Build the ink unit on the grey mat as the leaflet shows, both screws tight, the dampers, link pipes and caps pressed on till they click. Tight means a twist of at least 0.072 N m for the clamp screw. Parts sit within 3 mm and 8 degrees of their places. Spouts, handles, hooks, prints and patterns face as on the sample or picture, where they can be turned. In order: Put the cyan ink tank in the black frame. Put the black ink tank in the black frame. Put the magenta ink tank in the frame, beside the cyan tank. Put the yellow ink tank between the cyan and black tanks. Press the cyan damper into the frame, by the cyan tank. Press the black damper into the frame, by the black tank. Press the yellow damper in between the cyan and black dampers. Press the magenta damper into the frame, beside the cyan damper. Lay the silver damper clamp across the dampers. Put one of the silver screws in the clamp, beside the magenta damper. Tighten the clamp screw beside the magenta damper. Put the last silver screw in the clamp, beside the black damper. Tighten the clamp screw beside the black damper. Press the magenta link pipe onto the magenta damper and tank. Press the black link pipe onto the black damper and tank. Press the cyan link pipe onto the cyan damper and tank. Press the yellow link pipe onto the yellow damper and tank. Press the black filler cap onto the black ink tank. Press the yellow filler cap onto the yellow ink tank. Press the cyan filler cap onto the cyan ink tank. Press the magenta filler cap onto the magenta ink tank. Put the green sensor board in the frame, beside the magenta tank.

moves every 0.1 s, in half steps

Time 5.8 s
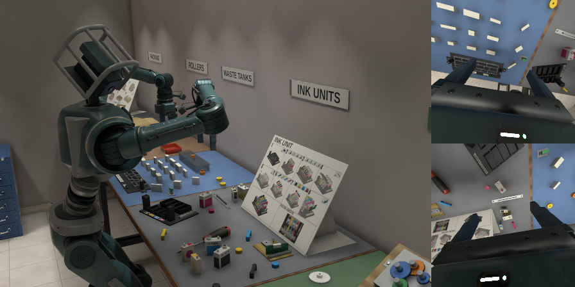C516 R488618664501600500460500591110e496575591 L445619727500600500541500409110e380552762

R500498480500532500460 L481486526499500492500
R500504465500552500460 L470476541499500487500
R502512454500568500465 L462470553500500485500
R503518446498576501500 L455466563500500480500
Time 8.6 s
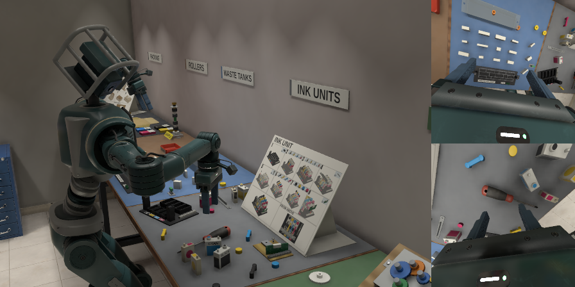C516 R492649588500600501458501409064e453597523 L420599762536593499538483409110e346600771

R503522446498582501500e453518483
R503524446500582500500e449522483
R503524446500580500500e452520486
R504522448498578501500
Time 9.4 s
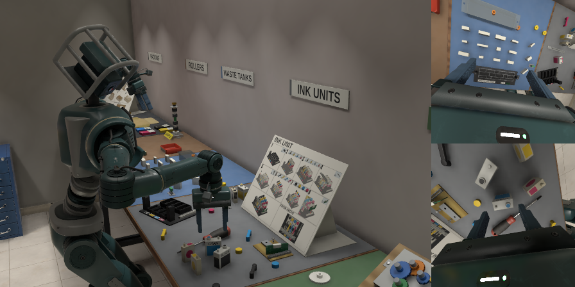C516 R493657568500600500400500491064e437602518 L420599762536593499538484409110e346600771

hold
R500500500
hold
hold
hold
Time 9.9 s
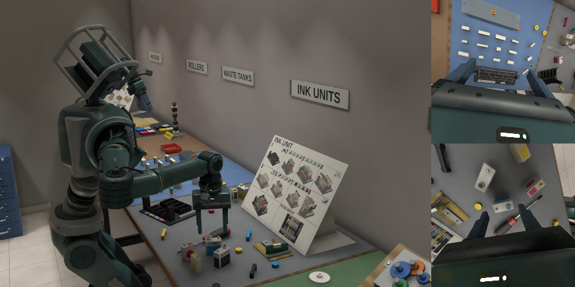C516 R493658567500600500400500494064e436602518 L420599762536593499538484409110e346600771

R499514503
R499528503498498501500
R498538501e505504502
R500540500
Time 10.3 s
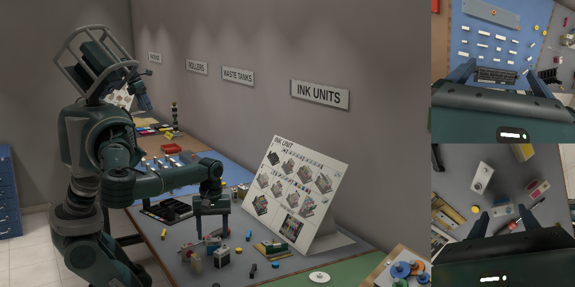C516 R493664567500600500400500493064e437602518 L420599762536593499539484409110e346600771

R500534500
R500526500
hold
R500504500
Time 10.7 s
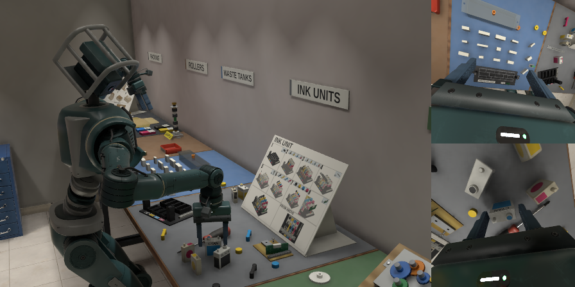C516 R493668567500600500400500493064e438602518 L420599762536593499538484409110e346600771

hold
R500500500502500499473
hold
R500500500500500500500
hold
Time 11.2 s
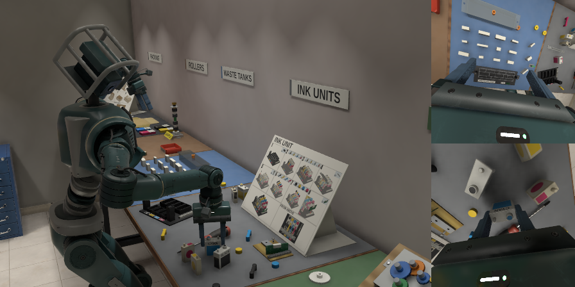C516 R493668567500600500400500493049e437602518 L420599762536593499538484409110e346600771

hold
R500500500
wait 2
R500482500500490500500
R501464502500478500500
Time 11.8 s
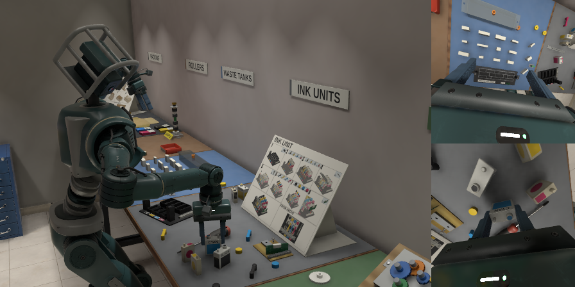C516 R493666567500600500401500488049e437602518 L420599762536593499538484409110e346600771

R498444505500456500500
R496432511500436500500
R491428524500424500500e512504503
R487432536500418500500
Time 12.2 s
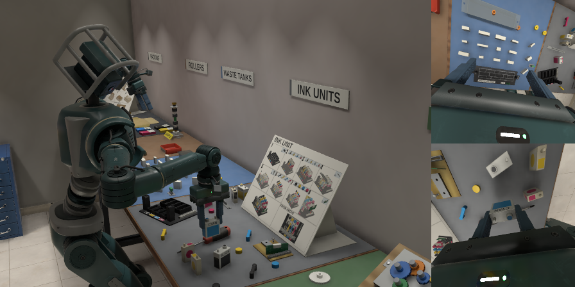C516 R492652571500600500417500444049e438602518 L420600762536593499538484409110e346600771

R482444549500418500500
R476456560501418502500
R471472569501418502500
R471484574502418499500
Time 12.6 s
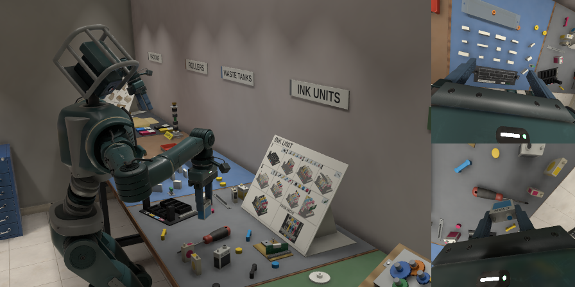C516 R487643584500600499464499407049e446599521 L420599762536593499539484409110e346600771

R470494576502418499500
R470498576501418502500
R470500576501418502500
R470500576503418501500
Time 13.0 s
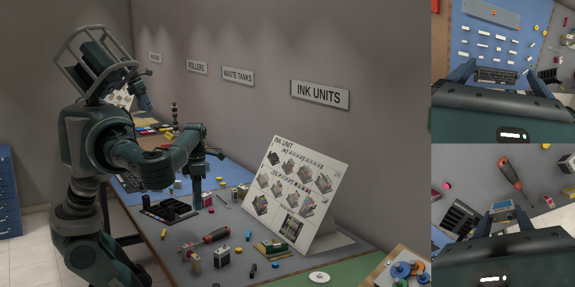C516 R480643601500600499524499403049e461594527 L420599762536593499539484409110e346600771

R470500576503418501500e572468551
R470500576500418500500e576462561
R472500575500420500500e574462570
R470500576503418501500
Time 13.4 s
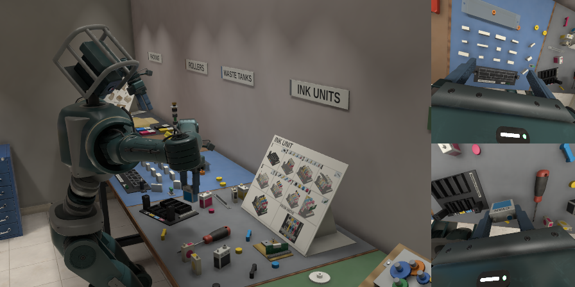C516 R474643617500600499576499434049e477587541 L420600762536593499539484409110e346600771

R470498576503418501500
R469500574500418500500
R472500575500418500500e553480597
R472500577503420501500e542482597
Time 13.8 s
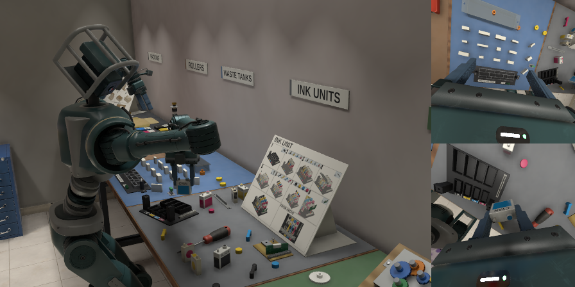C516 R468643634500600498599500490049e490582560 L420600762536593499539484409110e346600771

R472504575503420501500e535488596
R471508574502418499500
R474516570502420499500
R475524563500426500500
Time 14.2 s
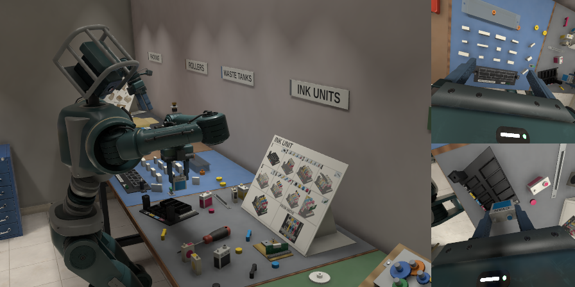C516 R462645649501600499588500547049e496581582 L420599762536593499539484409110e346600771

R483530542501442502500
R492530521501458502500
R499518507502478499500
R500506500
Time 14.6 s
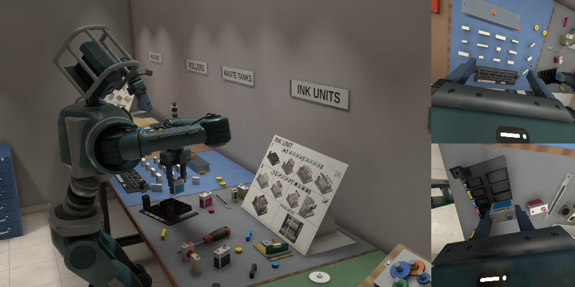C516 R460650654501600499573500568049e498585590 L420599762536593499538484409110e346600771

hold
hold
R498514501500500500500
R496530502499498498500
